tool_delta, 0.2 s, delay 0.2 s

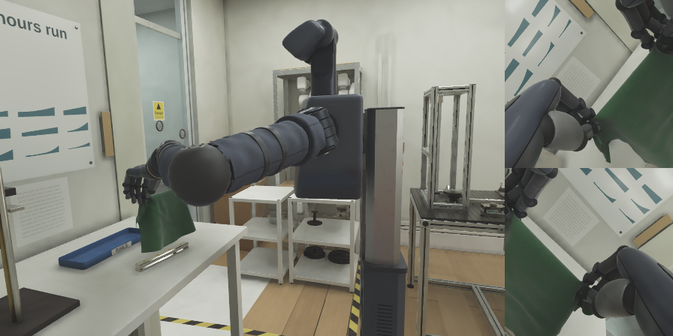R -241 208 1042, -38 90 23, -88 -43 21, 0, tips 19 50 121, 22 59 127, 5 38 120, -12 50 119, -28 49 109. L -318 208 906, -37 90 22, 59 41 -69, 0, tips 20 -44 123, 21 -56 127, 5 -38 120, -11 -43 119, -28 -49 109. Base. Camera 421, -1 14 99, 100 4 0

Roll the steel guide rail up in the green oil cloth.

R512456501528505505500t502528482i497471487m500499500r500500500 L512533511474510505500t501467480i497530486m500501500r500499500l500500500 B500500500
